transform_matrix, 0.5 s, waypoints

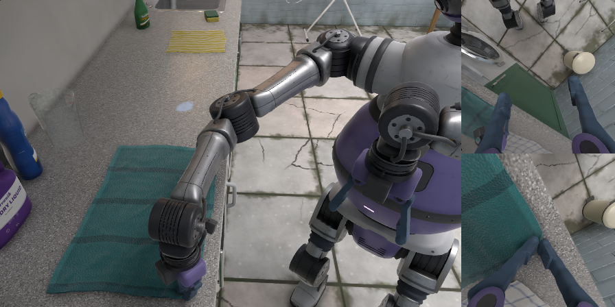R 663 -240 926, 0 0 -100, 21 98 0, 2. L 445 -5 1105, 0 0 -100, 0 100 0, 100. Camera 883 36 1569, -61 -46 -65, -60 80 0
right matrix: -0.978 0.211 0.003 0.663 0.211 0.978 -0.003 -0.240 -0.004 -0.002 -1.000 0.926; gripper: 0.002
left matrix: -1.000 0.001 0.000 0.445 0.001 1.000 0.000 -0.005 0.000 0.000 -1.000 1.105; gripper: 0.100

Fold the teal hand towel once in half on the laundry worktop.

right matrix: -0.917 0.400 0.002 0.629 0.400 0.917 0.002 -0.261 -0.001 0.003 -1.000 0.982; gripper: 0.001
left matrix: -1.000 0.001 0.000 0.445 0.001 1.000 0.000 -0.006 0.000 0.000 -1.000 1.105
